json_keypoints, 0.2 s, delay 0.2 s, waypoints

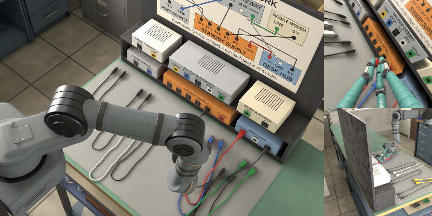R 604 -196 70, 84 42 -34, 30 16 94, 16. Base. Camera -137 -605 1257, 48 36 -80, 64 -77 4
{"arm": {"points": [503.2, -246.7, 110.9, 598.3, -198.7, 52.7, 609.3, -192.9, 86.7]}, "base": [0.0, 0.0, 0.000]}

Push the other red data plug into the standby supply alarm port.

{"arm": {"points": [500.6, -245.8, 108.8, 608.1, -225.3, 58.7, 614.8, -224.0, 77.5]}, "base": [0.0, 0.2, 0.000]}
